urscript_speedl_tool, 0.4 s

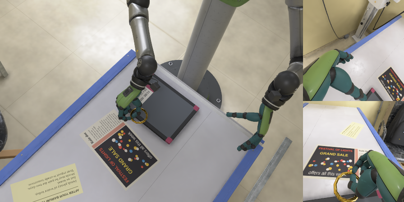R 31 1141 475, 21 87 -44, -90 0 -43, 0, tips 18 36 106, 19 53 108, 6 45 62, -10 43 56, -22 42 51. L 373 968 374, -76 65 -3, -35 -37 86, 96, tips 15 12 123, 21 -106 124, 4 -106 125, -13 -107 122, -28 -104 102. Camera 1207, 9 90 44, 100 -10 0

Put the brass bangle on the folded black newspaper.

speedl(in_tool([0.005, 0.170, 0.072, -0.14, -0.01, 0.26]), a=5) # right
rq_move(255) # right
set_thumb([0.002, 0.012, -0.008]) # right
set_index([0.004, -0.011, -0.010]) # right
set_middle([0.000, 0.000, 0.000]) # right
set_ring([0.000, 0.000, 0.000]) # right
set_little([0.000, 0.000, 0.000]) # right
speedl(in_tool([0.000, 0.000, 0.000, 0.00, 0.00, 0.00]), a=5) # left
rq_move(0) # left
set_thumb([0.000, 0.000, 0.000]) # left
set_index([0.000, 0.000, 0.000]) # left
set_middle([0.000, 0.000, 0.000]) # left
set_ring([0.000, 0.000, 0.000]) # left
set_little([0.000, 0.000, 0.000]) # left
